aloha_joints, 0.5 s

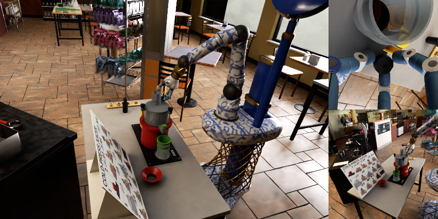R joints -15 2 -25 125 -12 31 86, 470 -106 273, 35 -19 -92, 0 -98 20, 28, tips 0 -21 144, 19 12 146, -18 13 147. Torso joints 491. Base. Camera 924 1011 878, -34 -80 -50, -94 34 9
[-0.254, 0.028, -0.444, 2.183, -0.203, 0.547, 1.497, 0.19, 0.000, -0.021, 0.144, 0.019, 0.012, 0.146, -0.018, 0.013, 0.147, 0.491, 0.000, 0.000, 0.000]

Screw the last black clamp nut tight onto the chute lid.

[-0.037, 0.095, -0.493, 2.113, 0.538, 0.721, -0.143, 0.18, 0.000, -0.019, 0.144, 0.019, 0.012, 0.146, -0.015, 0.012, 0.146, 0.491, 0.000, 0.000, 0.000]
